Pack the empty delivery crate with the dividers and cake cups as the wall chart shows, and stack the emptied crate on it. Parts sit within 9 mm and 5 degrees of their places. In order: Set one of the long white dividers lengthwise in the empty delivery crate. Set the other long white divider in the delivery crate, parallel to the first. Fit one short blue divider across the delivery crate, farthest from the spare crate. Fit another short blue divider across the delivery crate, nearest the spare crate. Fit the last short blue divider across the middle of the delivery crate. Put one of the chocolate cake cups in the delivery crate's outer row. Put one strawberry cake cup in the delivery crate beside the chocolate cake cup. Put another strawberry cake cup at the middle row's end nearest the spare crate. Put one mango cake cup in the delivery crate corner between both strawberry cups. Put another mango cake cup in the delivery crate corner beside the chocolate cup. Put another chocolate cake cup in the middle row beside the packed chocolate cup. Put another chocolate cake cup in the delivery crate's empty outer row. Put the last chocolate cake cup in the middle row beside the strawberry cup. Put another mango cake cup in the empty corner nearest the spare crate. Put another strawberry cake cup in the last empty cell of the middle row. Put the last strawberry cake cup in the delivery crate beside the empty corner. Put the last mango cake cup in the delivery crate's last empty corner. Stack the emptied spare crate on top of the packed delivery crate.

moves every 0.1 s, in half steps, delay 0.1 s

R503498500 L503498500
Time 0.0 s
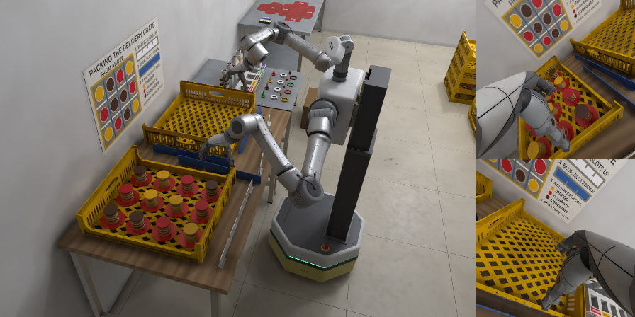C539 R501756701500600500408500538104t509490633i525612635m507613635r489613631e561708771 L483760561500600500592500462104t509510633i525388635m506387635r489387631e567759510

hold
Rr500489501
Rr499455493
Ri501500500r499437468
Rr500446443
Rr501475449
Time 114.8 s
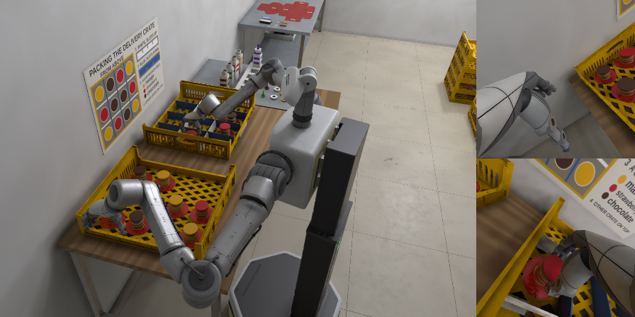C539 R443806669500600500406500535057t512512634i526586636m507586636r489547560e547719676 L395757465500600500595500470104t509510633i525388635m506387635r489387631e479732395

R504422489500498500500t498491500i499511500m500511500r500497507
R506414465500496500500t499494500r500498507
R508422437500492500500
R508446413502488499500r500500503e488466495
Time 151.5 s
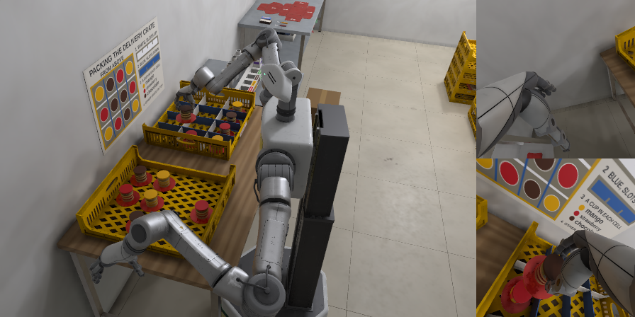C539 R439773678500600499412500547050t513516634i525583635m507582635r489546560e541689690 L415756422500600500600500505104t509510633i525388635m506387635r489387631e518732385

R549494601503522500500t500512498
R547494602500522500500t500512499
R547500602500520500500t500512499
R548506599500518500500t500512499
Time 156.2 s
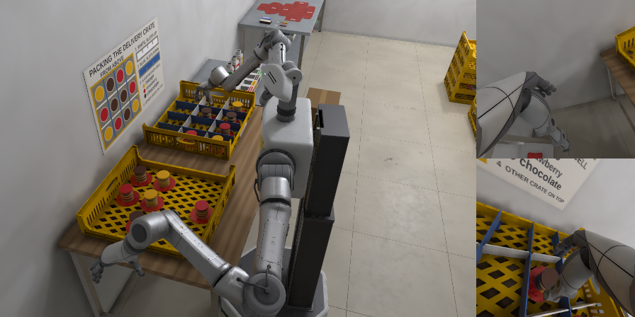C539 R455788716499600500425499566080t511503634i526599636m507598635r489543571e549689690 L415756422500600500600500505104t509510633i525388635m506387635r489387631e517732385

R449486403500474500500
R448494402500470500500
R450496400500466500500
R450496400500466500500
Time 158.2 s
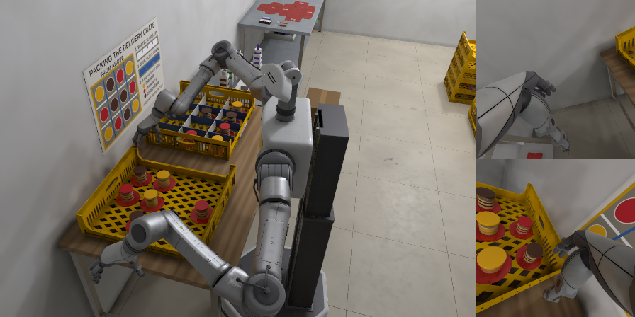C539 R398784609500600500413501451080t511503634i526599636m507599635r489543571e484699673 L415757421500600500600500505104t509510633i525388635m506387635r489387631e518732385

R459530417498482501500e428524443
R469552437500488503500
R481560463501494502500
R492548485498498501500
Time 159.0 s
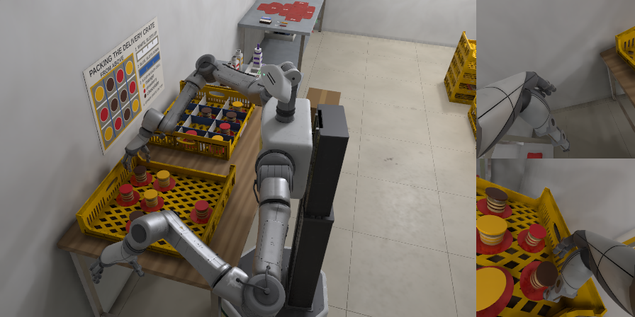C539 R390798594500600500418500442080t511503634i526599636m507599635r489543571e471710663 L415756421500600500600500505104t509510633i525388635m506387635r489387631e518732385

hold
hold
hold
R504500505
R504500505
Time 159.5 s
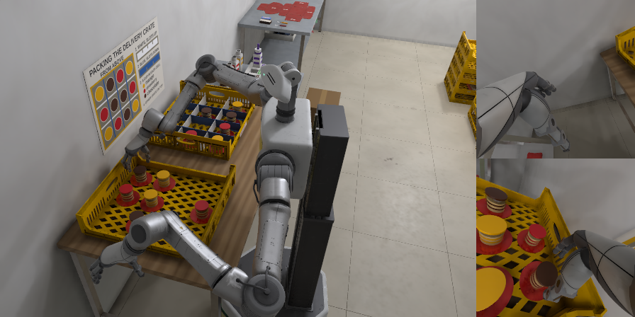C539 R390798594500600500418500442080t511503634i526599636m507599635r489543571e471710663 L415757421500600500600500505104t509510633i525388635m506387635r489387631e518732385

hold
hold
R503508503t500502500i500499500m500497500
R501520502500498500500t501504500i500497500m500495500
R501534502m500495500
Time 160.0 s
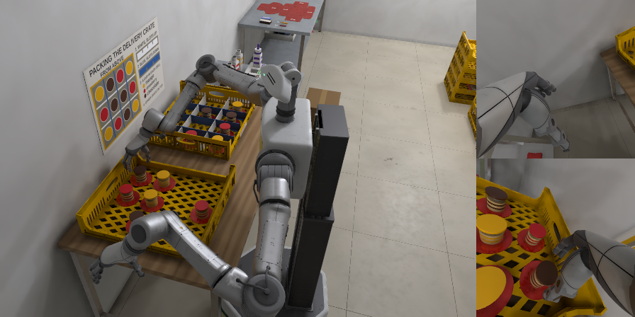C539 R390800595500600500418500442078t511504634i526598636m507597635r489543571e471712663 L415757421500600500600500505104t509510633i525388635m506387635r489387631e518732385

R501540502t501503500i500497500m500495500
R501536502t501504500i500497500m500495500
R503526500m500495500
R504512502t501504500i500497500m500495500
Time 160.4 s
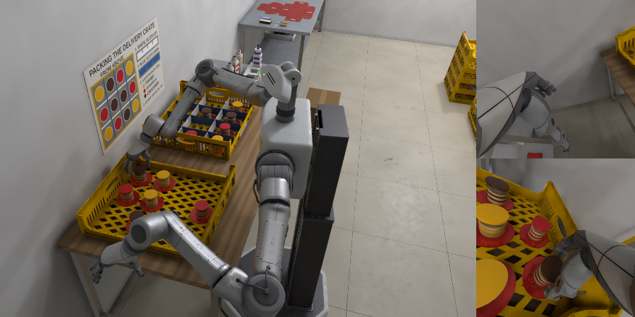C539 R390808595500600500419500442068t512508634i526594636m507591635r489543571e470718662 L415757421500600500600500505104t509510633i525388635m506387635r489387631e518732385

Rt501504500i500497500m500495500
Rt501504500m500495500
Rt501504500i500497500m500495500
Rt501504500i500497500m500495500
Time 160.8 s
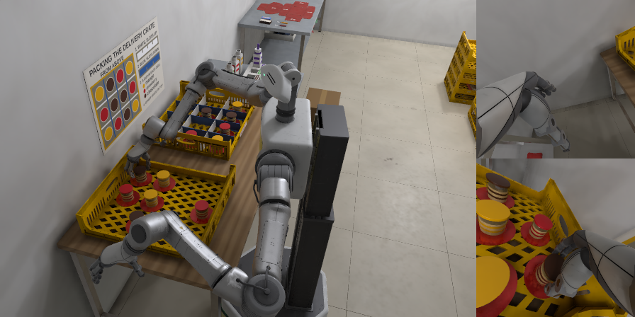C539 R390809595500600500419500442060t512512634i526591636m507585635r489543571e470718662 L415757421500600500600500505104t509510633i525388635m506387635r489387631e518732385

Rt501504500i500496500m500495500
Rt500499500i500496500m500500499
Ri500496500m500501500
Ri500495500
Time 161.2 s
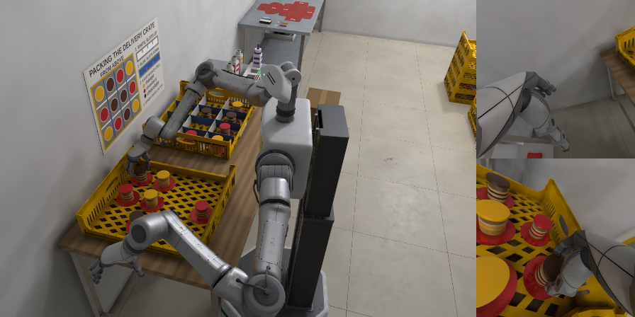C539 R390809595500600500419500442055t512513634i526587636m507583635r489543571e470718662 L415757421500600500600500505104t509510633i525388635m506387635r489387631e518732385

Ri500494500
Ri500494500
Rt500501500i500498500m500499500
Rt500507500i499498499m500497499
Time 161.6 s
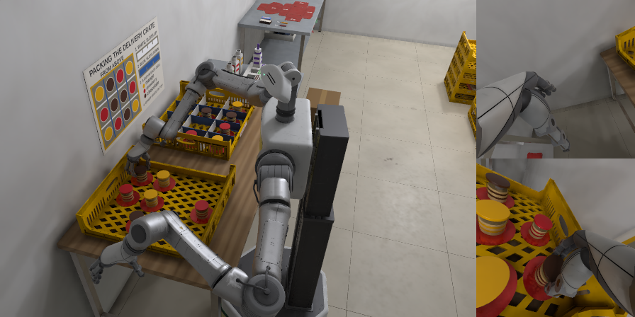C539 R390809595500600500419500442054t512512634i526581636m507584636r489543571e470718662 L415757421500600500600500505104t509510633i525388635m506387635r489387631e518732385

Rt501511499i499496499m500495499r500500497
R501490502t501514499i499494499m500495499
R501476502t501512499m500495499r500500497
R503454503t501512499i499492499m500494499r500500497
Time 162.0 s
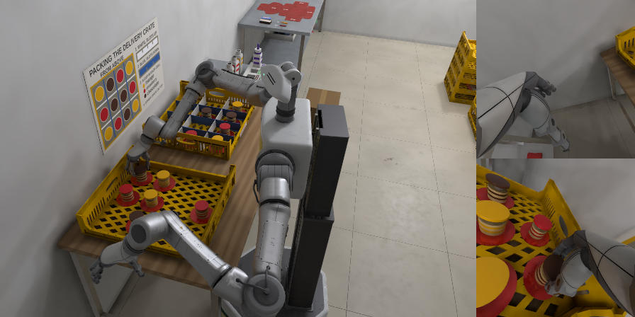C539 R390807595500600500419500442051t513515634i526582636m507582635r489543568e470717662 L415757421500600500600500505104t509510633i525388635m506387635r489387631e518732385

R504430505500502500500t500512499r500500497
R505410509500504500500t500512499r500500497e507426505
R507400517500508500500t500513499r500501497
R510398529500514500500t500513499r500501497
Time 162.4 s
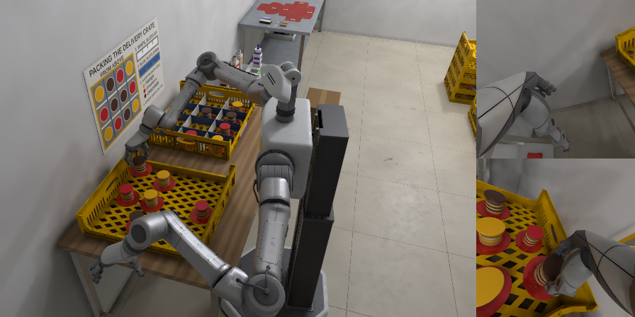C539 R391792596500600500417500444050t513515634i526581636m507581635r489544565e472708664 L415757421500600500600500505104t509510633i525388635m506387635r489387631e518732385

R513402545500520497500t500513499r500501497
R516414563500526497500t500513499
R520434581500528500500t500513499r500501498
R525456595500528500500t500513499e556474536
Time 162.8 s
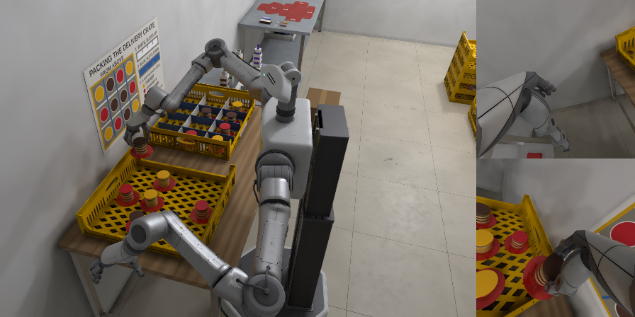C539 R394771609500600500408500460050t513515634i526581636m507581635r489545561e484693672 L415757421500600500600500505104t509510633i525388635m506387635r489387631e518732385

R526474602500528500500t500513498r500502499e557480535
R526490605500530500500t500513498e556492533
R526504605502530499500t500513498e553502530
R524508606502530499500t500513499e551504527
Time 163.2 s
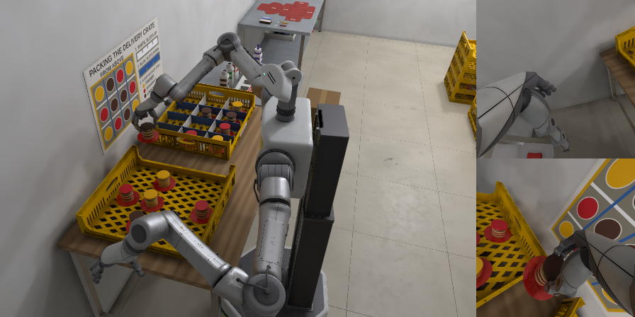C539 R398768629500600500402500478050t513515634i526581636m507581635r489547560e494690678 L415757421500600500600500505104t509510633i525388635m506387635r489387631e518732385

R527510607500530500500t500513499e547504523
R527508607500530500500t500513499
R527510607500528500500t500513499
R526510605500528500500t500513499
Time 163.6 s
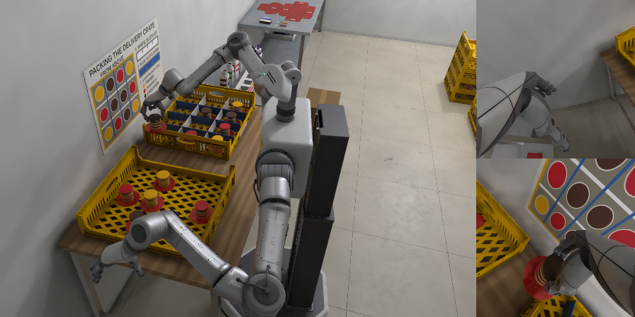C539 R404771655500600500400500503050t513515634i526581636m507581635r489547560e508691685 L415756421500600500600500505104t509510633i525388635m506387635r489387631e518732385

R526510605502530499500t500513499
R526508605502530499500t500513498
R527508604501530502500t499513498i500493499
R527508604501528502500t499513498e524498506
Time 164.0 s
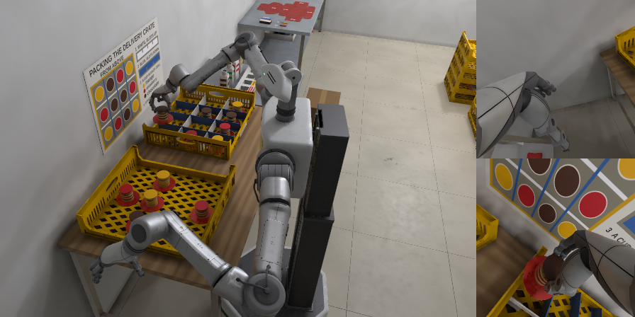C539 R409773677500600500403500525050t513515634i526581636m507581635r489547560e517692688 L415757422500600500600500505104t509510633i525388635m506387635r489387631e518732385

R526508605500528500500t499513499
R525514601500526500500t499513499
R525530598503524500500t499513499
R522546585503518500500t499513498
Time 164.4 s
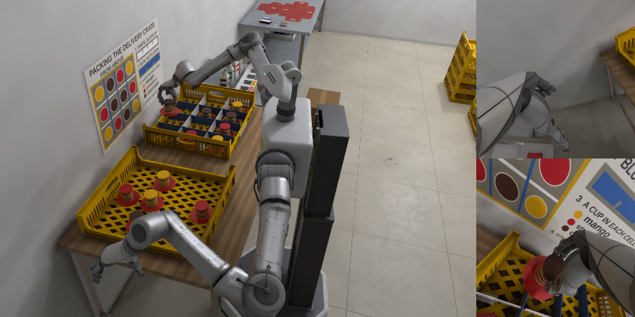C539 R414778699500600500410500543050t513515634i527581636m507581635r489547560e520693689 L415756422500600500600500505104t509510633i525388635m506387635r489387631e518732385

R516560561500512500500t499513498
R509560535t499513498
R506548516501502502500t499513499
R504528505t499513499
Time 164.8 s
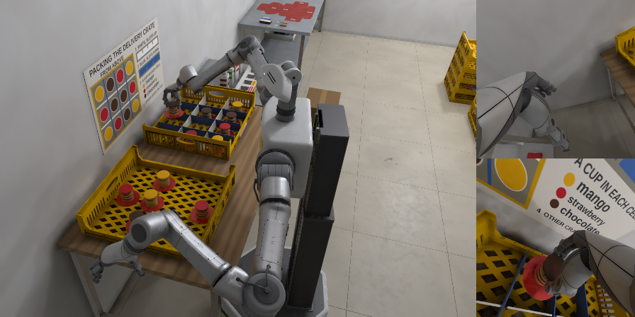C539 R417790709500600499412501548050t513515634i527581636m507581635r489547560e518699689 L415756422500600500600500505104t509510633i525388635m506387635r489387631e518732385

Rt499513499
Rt499513498
Rt499513498
Rt499513498
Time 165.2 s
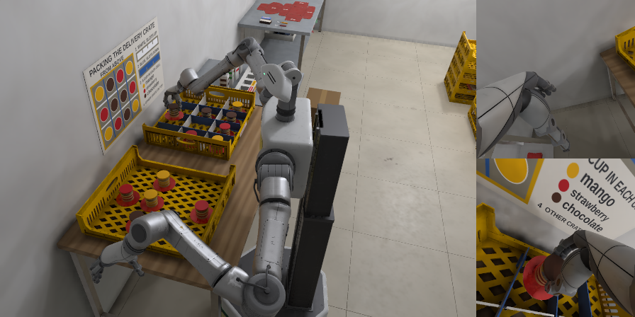C539 R417791709500600500412500548050t513515634i527581636m507581635r489547560e518700690 L415756422500600500600500505104t509510633i525388635m506387635r489387631e518732385

R502498499t499513499
Rt499513499
R502498496t499513499
Rt499513498
R500496497t499513498
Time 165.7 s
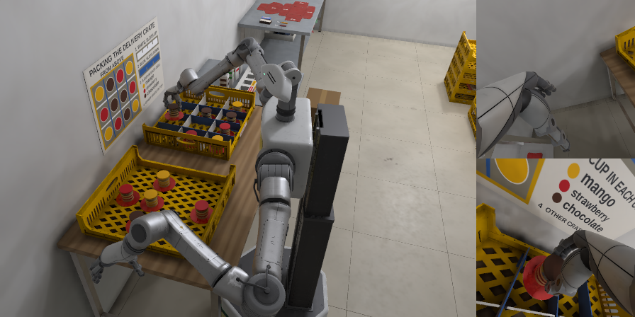C539 R417792708500600500412500548050t513515634i527581636m507581635r489547560e518700690 L415756422500600500600500505104t509510633i525388635m506387635r489387631e518732385

Rt499513498
Rt499513499
R503500500t499513499
R501508502t499513499
R503520503t499513498
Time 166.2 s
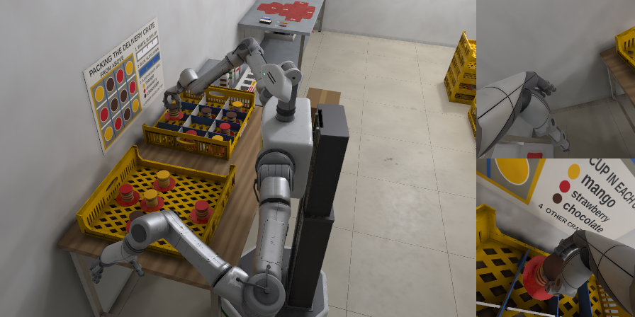C539 R416792708500600500412500548050t513515634i527581636m507581635r489547560e518700690 L415756422500600500600500505104t509510633i525388635m506387635r489387631e518732385

R501536502t499513498e479518497
R501550502t499513498
R502552499t499513499
R504548499t499513499
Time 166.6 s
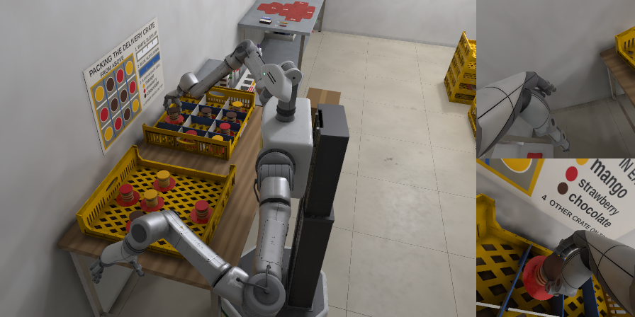C539 R416801709500600500412500548050t513515634i527581636m507581635r489547560e515705689 L415756422500600500600500505104t509510633i525388635m506387635r489387631e518732385

R503536500t499513499
R503524500t499513498
R503512500t499513498
Rt499513498
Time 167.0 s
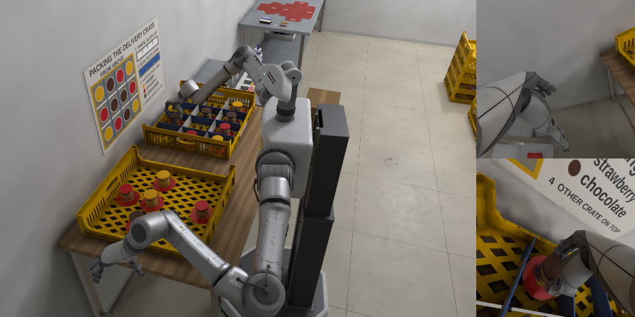C539 R416808709500600500412500548050t513515634i527581636m507581635r489547560e514709689 L415756422500600500600500505104t509510633i525388635m506387635r489387631e518732385

Rt499513499
Rt499513499
Rt499509499i499495499m500496499
R502498499t500503500i500498500m500499500
R502500499t500500499i500501500m500501500
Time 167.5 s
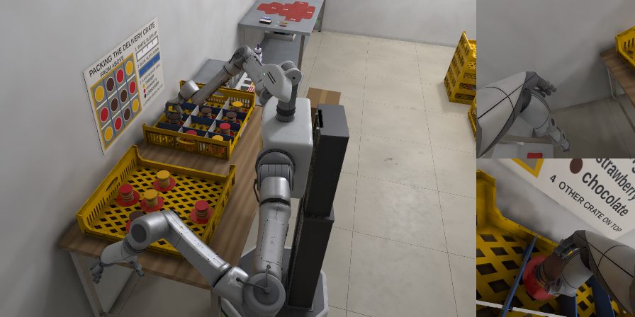C539 R416808709500600500412500548051t513514634i526581636m507581635r489547560e513710689 L415756422500600500600500505104t509510633i525388635m506387635r489387631e518732385

Rt500499500
Ri500501500m500501500
Rt500499500i500501500m500501500
R503496500t500498500i500503500m500503500
R503482500t499495500i500508500m500508500r500499503
R502462499t499493500i499511500m500511500r500499505
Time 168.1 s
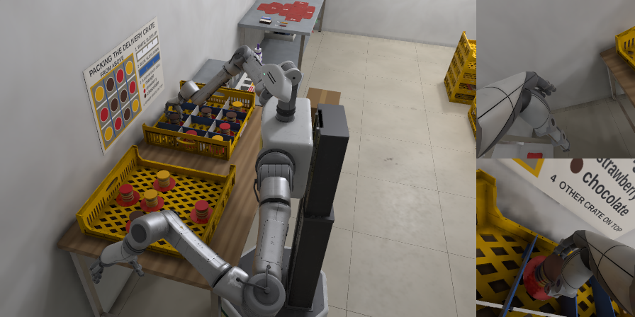C539 R416808709500600500412500548057t512512634i527584636m507585636r489547560e514709689 L415756422500600500600500505104t509510633i525388635m506387635r489387631e518732385

R500436494t499491500i499512500m500512500r500499506
R501416489502500499500i499509500m500509500r500499506
R500406470502496499500t500497500r500499505e514448498
R498408449500494500500r500498504e516450497
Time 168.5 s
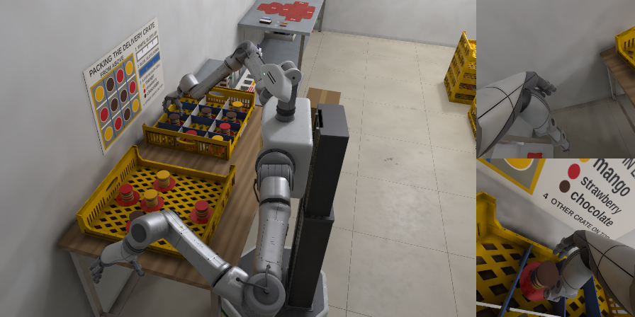C539 R416794707500600501412500548079t511503634i526598636m507598636r489545568e518700689 L415756422500600500600500505104t509510633i525388635m506387635r489387631e518732385

R495426425500492500500t500501500e510464496
R492450406499488498500e499478496
R491472396499484498500r500500501
R491490390499480498500
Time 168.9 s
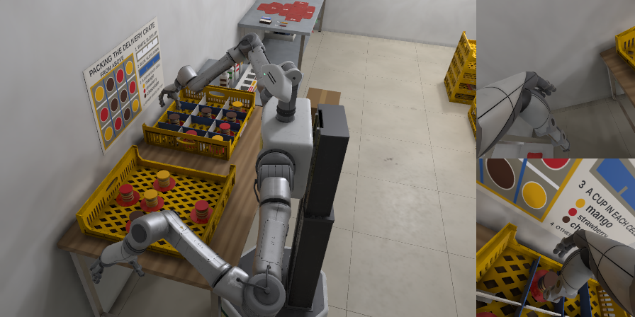C539 R415780690500600501409500541080t511503634i526599636m507599636r489543571e519694689 L415756421500600500600500505104t509510633i525388635m506387635r489387631e518732385

R492504388499478498500
R492510388500478500500
R493512389498478501500e464512492
R491512390497476500500e458506489
